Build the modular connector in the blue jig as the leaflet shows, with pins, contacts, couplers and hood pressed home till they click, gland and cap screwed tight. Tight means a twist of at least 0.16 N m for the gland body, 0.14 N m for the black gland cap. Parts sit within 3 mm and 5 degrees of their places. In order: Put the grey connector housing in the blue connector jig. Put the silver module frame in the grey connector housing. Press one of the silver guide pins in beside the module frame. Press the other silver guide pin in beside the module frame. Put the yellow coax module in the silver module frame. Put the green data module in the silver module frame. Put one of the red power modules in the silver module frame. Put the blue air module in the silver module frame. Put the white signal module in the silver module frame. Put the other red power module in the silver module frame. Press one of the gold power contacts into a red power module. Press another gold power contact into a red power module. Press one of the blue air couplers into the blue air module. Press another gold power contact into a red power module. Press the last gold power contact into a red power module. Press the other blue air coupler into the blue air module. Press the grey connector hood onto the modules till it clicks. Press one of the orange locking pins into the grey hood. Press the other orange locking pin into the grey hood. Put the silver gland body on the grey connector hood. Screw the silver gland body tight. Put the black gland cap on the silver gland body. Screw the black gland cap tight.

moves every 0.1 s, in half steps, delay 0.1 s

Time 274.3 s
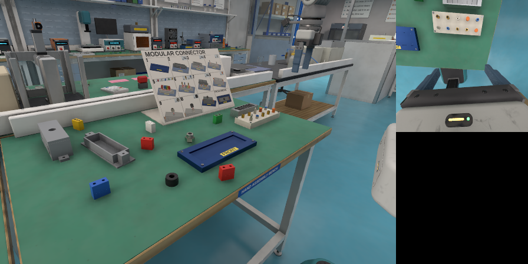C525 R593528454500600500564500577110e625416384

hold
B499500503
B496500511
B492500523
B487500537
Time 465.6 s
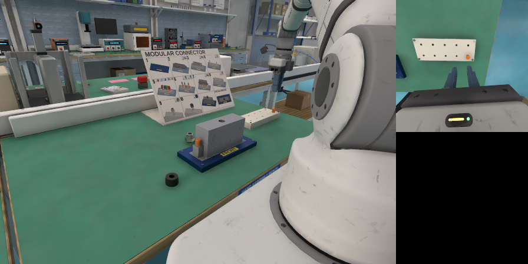C525 R586555480500600500565500576023e566473392

R511564514
R501568504
R498556500
R500538500
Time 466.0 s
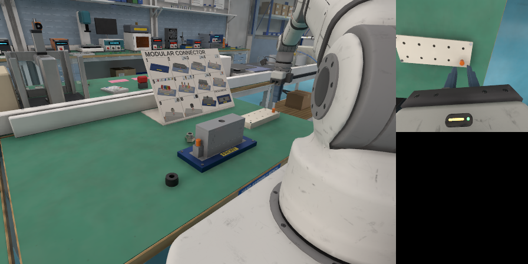C525 R588569482500600501562499578023e567482395

R500520500
hold
hold
hold
hold
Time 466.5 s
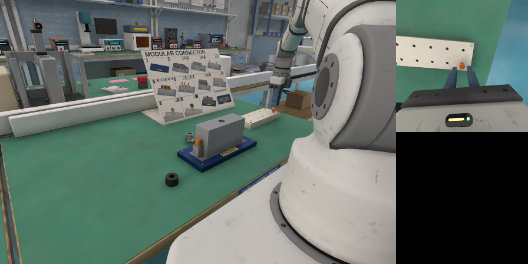C525 R588571482500600501562499578023e567483395

R500504500
R500512500
R500524500
R500530500
R500526498
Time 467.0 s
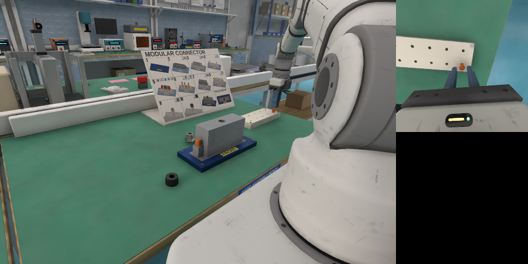C525 R587574482500600501562499578023e567485396

R500518500
hold
hold
hold
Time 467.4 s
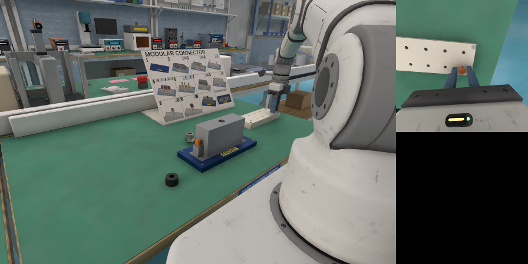C525 R587578482500600501562499578023e567487396

R500500498500500500477
hold
hold
hold
hold
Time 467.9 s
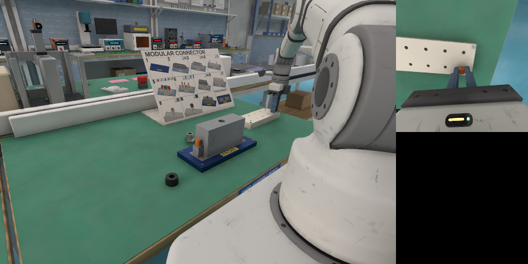C525 R587578482500600501562499578013e567487396

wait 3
R500490500
R500478500
R500468500
R502462500
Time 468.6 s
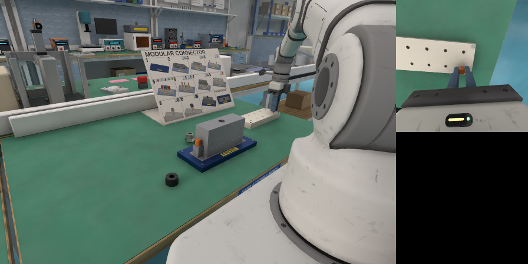C525 R587575482500600501562499578013e567484396

R502446500
R500426500
R500406500
R495398495498496500500
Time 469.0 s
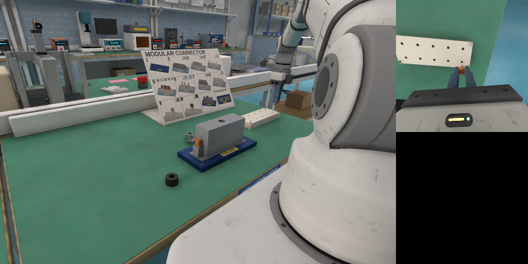C525 R588562482500600501562499578013e567477394

R475416469498480500500
R452444439500462500500
R437470417500450500500
R434484412498446500500
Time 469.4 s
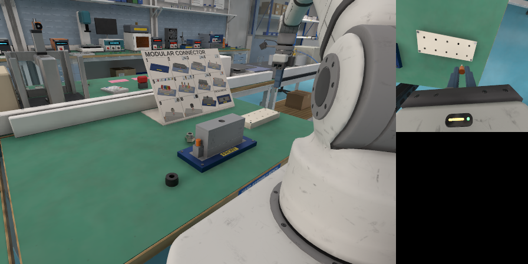C525 R581547474500600501547499588013e562457385

R432496410498444500500
R430498411498444500500
R430498409498446500500
R432498410498446502500
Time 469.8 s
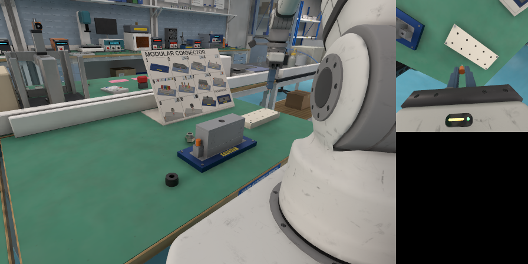C525 R566546455500600501509499600013e554441373

R432498410498444502500
R432498410500444500500
R432500412500446500500
R433502416498448500500
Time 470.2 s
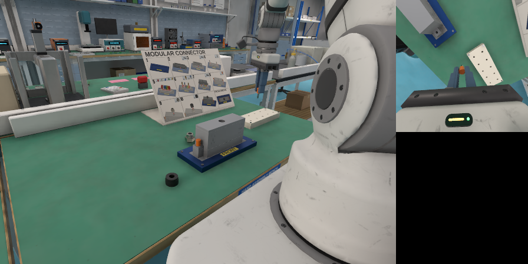C525 R552546437500600501469499595013e547430361

R438508419498450500500
R443516426498454500500
R458534446500466502500
R475552467500480502500
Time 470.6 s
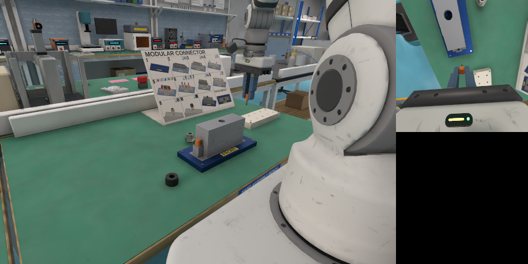C525 R539549421500600500439500579013e542426355

R488566484498490500500
R497566495
R500554500
R502538500
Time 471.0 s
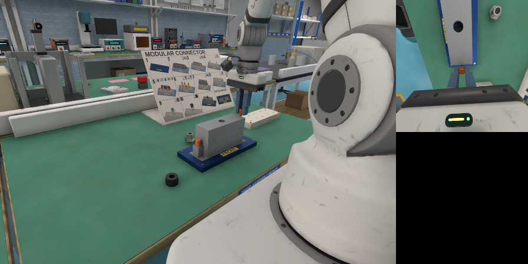C525 R537562418500600499433500575013e541431362

R500520500
hold
R500500500
hold
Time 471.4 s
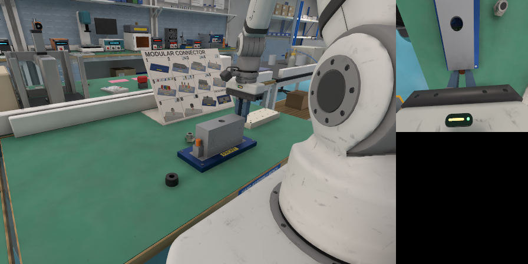C525 R537566418500600500434500575013e541432364

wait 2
R500500500
R500504500
R500508500
R500508500502500500500
R500508500
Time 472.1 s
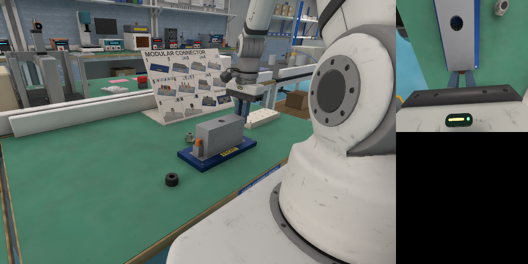C525 R537567418500600500434500575013e541433364

R500506500
R500506500
hold
hold
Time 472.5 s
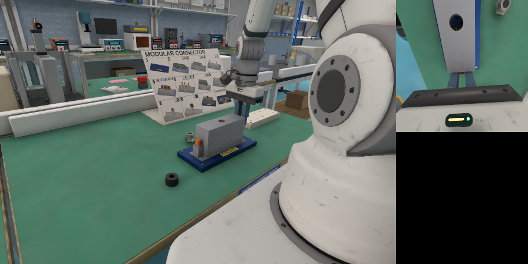C525 R537568418500600501434500575013e541433365

hold
R500504500
R500510500
R500516500
R500520498
R500520498
